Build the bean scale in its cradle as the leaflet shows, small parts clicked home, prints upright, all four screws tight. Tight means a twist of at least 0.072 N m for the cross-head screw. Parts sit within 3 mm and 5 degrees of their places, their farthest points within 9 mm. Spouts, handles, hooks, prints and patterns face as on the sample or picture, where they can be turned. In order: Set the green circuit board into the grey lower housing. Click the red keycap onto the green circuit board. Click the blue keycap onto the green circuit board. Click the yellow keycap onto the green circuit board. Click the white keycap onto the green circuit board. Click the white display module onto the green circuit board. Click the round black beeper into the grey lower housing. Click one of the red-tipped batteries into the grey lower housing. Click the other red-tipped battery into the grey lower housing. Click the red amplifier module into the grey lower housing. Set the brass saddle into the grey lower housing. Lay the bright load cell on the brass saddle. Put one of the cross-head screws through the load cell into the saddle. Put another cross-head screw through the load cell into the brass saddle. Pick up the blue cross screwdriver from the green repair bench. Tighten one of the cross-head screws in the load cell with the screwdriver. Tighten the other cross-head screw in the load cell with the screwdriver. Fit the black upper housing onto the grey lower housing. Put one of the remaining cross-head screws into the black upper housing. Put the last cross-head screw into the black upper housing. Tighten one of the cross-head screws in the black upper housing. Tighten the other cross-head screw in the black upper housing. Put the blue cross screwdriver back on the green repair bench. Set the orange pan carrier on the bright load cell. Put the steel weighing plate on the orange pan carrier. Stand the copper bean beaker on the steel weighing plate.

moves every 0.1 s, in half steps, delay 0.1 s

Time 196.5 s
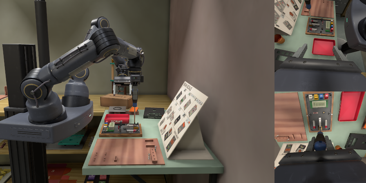C510 R497561540500600500504500600033e468489468 L477568594502571429400500497090e441460611

R499506498502622499500
R497506499502620499500
R497506499502620499500e487480515
R497506499500618500500
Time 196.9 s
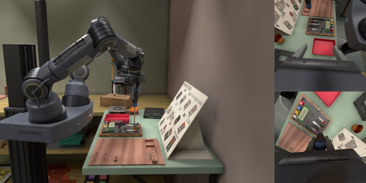C510 R497561539500600500577500563033e465483470 L477568594502571429400500497090e442460611

R499506498502622499500
R499506498502622499500
R497506499501620497500
R497504499499618498500e485480520
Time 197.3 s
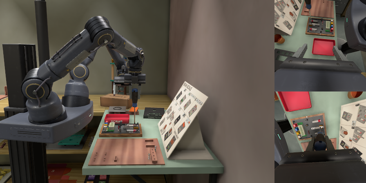C510 R497561539499600500599501485033e461478474 L477568594502571429400500497090e441460611

R499504498499618498500
R499504498502620499500
R499504498502618499500
R497504499499620498500
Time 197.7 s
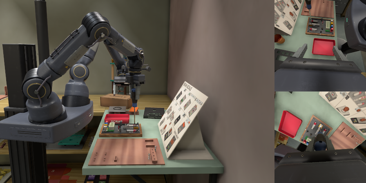C510 R497561539499600500556500417033e458474478 L477568594502571429400500497090e441460611

R497504499499620498500
R497504499501620497500e481484521
R498504496502620499500
R499504498502620499500
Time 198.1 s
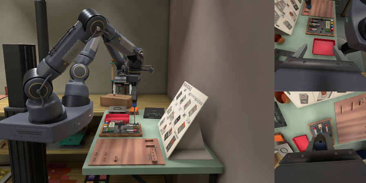C510 R497561540500600500476500403033e453470483 L477568594502571429400500497090e441460611

R499504498500620500500
R497504499499620498500
R497504499499620498500
R497504499500618500500
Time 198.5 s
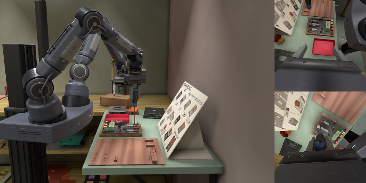C510 R497561540500600501411500454033e449467488 L477568594502571429400500497090e441460611

R499504498500618500500
R497504499500620500500
R497504499499612498500
R497496499499574498500e473492538
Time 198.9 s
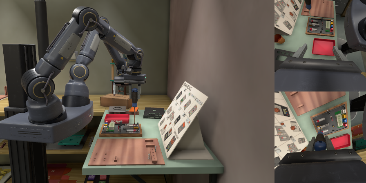C510 R497561540500600501403500524033e444464495 L477568594502571429400500497090e441460611

R497490499500522500500e479494527
R497488499500460500500e493496505
R497492497499412498500
R498496496499388498500
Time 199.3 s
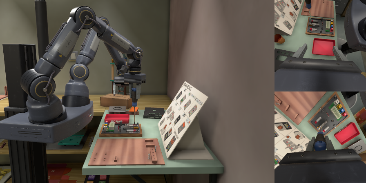C510 R497560540500600501415500553033e440463500 L477568594502571429400500497090e441460611

R497498497500384500500
R497498499500380500500
R497498499500382500500
R497498499500384500500
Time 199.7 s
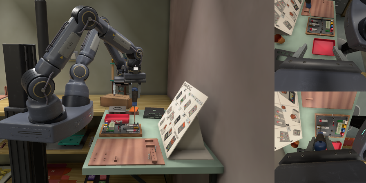C510 R497560540501600501403501474033e444464494 L477568594502571429400500497090e441460611

R499498498500382500500
R499498498500382500500
R498498496500382500500
R497498497500384500500e526520469
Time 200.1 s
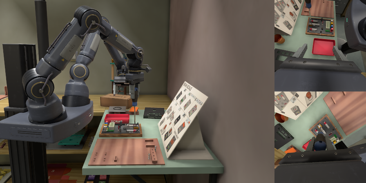C510 R497560539500600501455500411033e448466488 L477568594502571429400500497090e441460611

R497500499500382500500
R497500499500382500500
R497498499499380498500
R497498499499380498500
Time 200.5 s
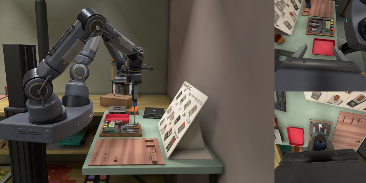C510 R497560539500600500535501406033e453470482 L477568594502571429400500497090e441460611

R497498499500384500500
R499498498500384500500
R499498498500382500500
R497498499499382498500e525526478
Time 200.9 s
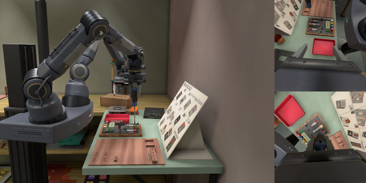C510 R497560539500600500593500463033e457473478 L477568594502571429400500497090e441460611

R497500499499382498500
R497500499500380500500
R497498499500384500500
R497498499500384500500
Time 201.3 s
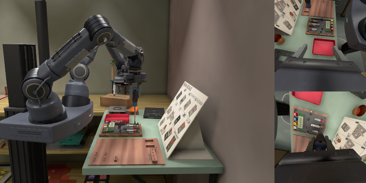C510 R497560540500600500589500545033e462479473 L477568594502571429400500497090e441460611

R497498499499382498500
R497498499499382498500e519530483
R497498499500382500500
R497500497500382500500
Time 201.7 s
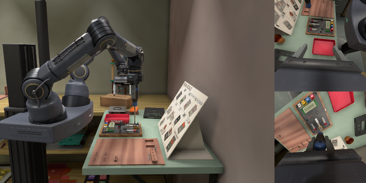C510 R497559540501600500527500596033e465483470 L477568594502571429400500497090e441460611

R497500499500380500500
R496498500500382500500e522540486
R497498499500388500500
R498502496500428500500
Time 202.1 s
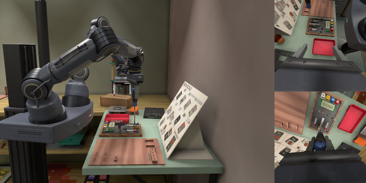C510 R497560540501600500446500584033e469490467 L477568594502571429400500497090e441460611

R497506497500470500500
R497508499
R497508499
R497506499
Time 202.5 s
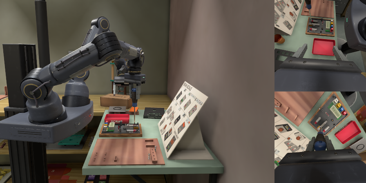C510 R497561540500600501422500563033e470493466 L477568594502571429400500497090e441460611

hold
hold
R499504498500546500500
R499504498500594500500e493486505
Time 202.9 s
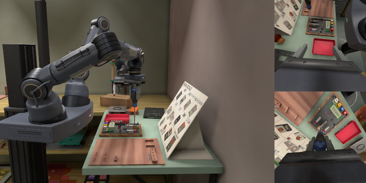C510 R497561540501600500422500563033e470493466 L477568594502571429400500497090e441460611

R497504499502616499500
R497504497502618499500
R497504499500620500500
R499504498500622500500e487476515
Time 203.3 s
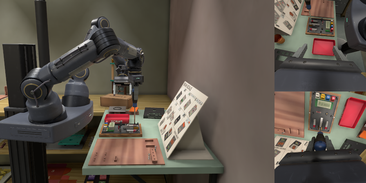C510 R497561540501600500482500598033e468489467 L477568594502571429400500497090e442460611

R497504499500622500500
R499504498502622499500
R497504499502618499500
R499504498502620499500e485478515
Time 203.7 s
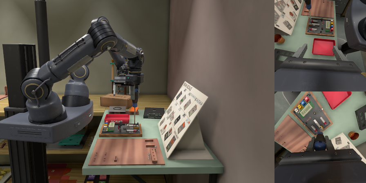C510 R497561540500600500562500579033e465483471 L477568594502571429400500497090e442460611

R497504499502622499500
R499504498502620499500
R497504499502620499500
R499504498500620500500
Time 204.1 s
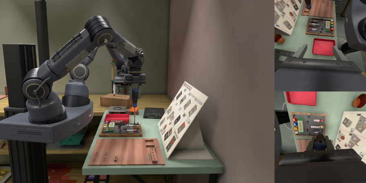C510 R497561539500600500599500517033e461478474 L477568594502571429400500497090e441460611

R497504499500620500500e485482520
R497504499502620499500
R497504497501620497500
R497504499501622497500
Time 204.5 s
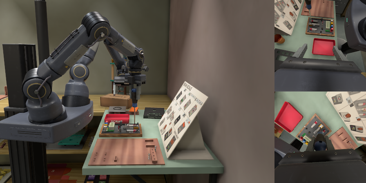C510 R497561539499600500579500438033e457474478 L477568594502571429400500497090e441460611

R499504498500620500500
R499504498500620500500
R499504498500622500500e482486523
R497504499499622498500
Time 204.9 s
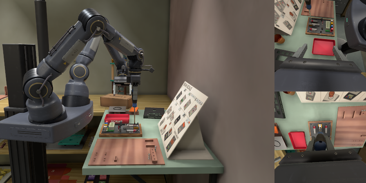C510 R497561539499600500497500400033e453469483 L477568594502571429400500497090e441460611

R497504499501618497500
R497504497501618497500
R499504498500620500500
R499504498500620500500
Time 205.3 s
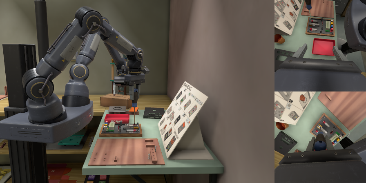C510 R497561540500600501423500436033e448466489 L477568594502571429400500497090e441460611

R497504499500622500500
R497504499499620498500e479494531
R497504499500620500500
R499504498500612500500
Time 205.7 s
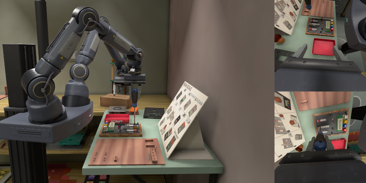C510 R497561540500600501401500515033e444464496 L477568594502571429400500497090e441460611

R497496497500574500500e476494535
R497490499499522498500
R497488499499462498500
R498492496500412500500
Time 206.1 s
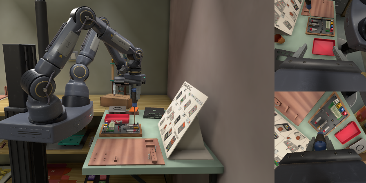C510 R497561540500600501421500561033e440463501 L477568594502571429400500497090e441460611

R498496496500388500500
R497498499500382500500
R497498499500382500500
R497498497500384500500
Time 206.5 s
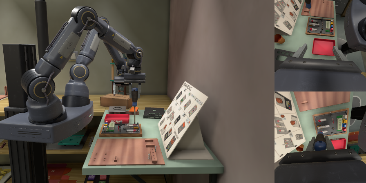C510 R497560540500600500400500494033e443464495 L477568594502571429400500497090e441460611

R498498496502382499500
R497498499500382500500
R497498499500384500500
R497498499500382500500
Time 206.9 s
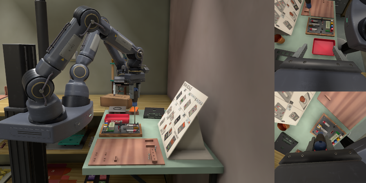C510 R497560539500600501436501423033e447466489 L477568594502571429400500497090e441460611

R498498496500382500500
R499498498500384500500
R497500499500380500500
R497500499499382498500e526522474
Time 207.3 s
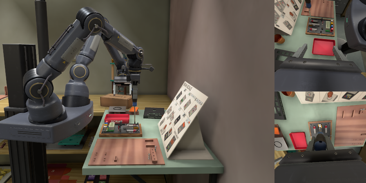C510 R497560539500600500505500400033e452469484 L477568594502571429400500497090e441460611

R497498497499384498500
R499498498500382500500
R497498499500380500500
R497500499500384500500
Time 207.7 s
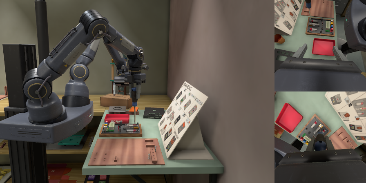C510 R497560539500600500584500445033e456473478 L477568594502571429400500497090e441460611

R497498499499382498500
R497498499499384498500
R497498499500382500500
R497498499500384500500e524530479
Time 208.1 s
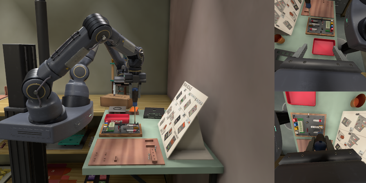C510 R497560540501600500597499526033e460477474 L477568594502571429400500497090e441460611

R497498499500380500500
R497500499499382498500
R497500499500382500500
R497498499500382500500
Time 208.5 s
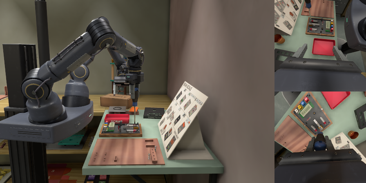C510 R497560540501600500546500589033e464482471 L477568594502571429400500497090e441460611

R497498499500384500500
R497498499499382498500e521536484
R497498497500382500500
R497500497500390500500e520538485
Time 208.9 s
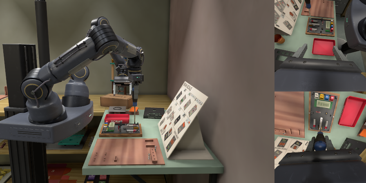C510 R497560540501600500465500594033e468488468 L477568594502571429400500497090e441460611

R497502499500428500500
R497506499
R497508499
R497510499
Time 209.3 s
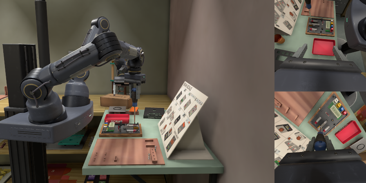C510 R497561540501600500422500563033e470493466 L477568594502571429400500497090e441460611

hold
hold
R499504498500546500500
R499504498502592499500
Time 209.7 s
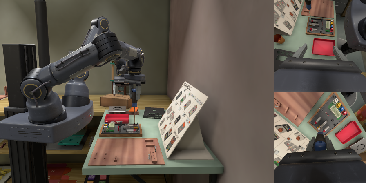C510 R497561540501600500422500563033e471494466 L477568594502571429400500497090e441460611

R499504498502618499500e488478507
R497504499500620500500
R499504498500622500500
R497506499502618499500
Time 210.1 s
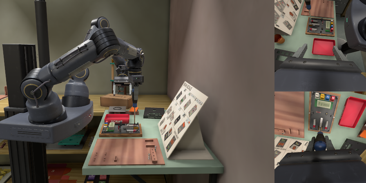C510 R497561540500600500483500599033e468489468 L477568594502571429400500497090e441460611

R497504499502620499500e486476513
R497504499500620500500
R499504498500622500500
R499504498502622499500
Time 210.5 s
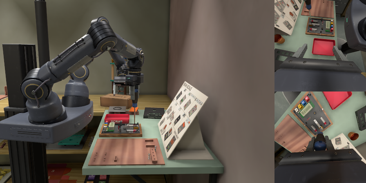C510 R497561540500600500561500579033e465483471 L477568594502571429400500497090e441460611

R497504499501620497500e485478515
R497504499501622497500
R499504498502618499500
R499504498502620499500
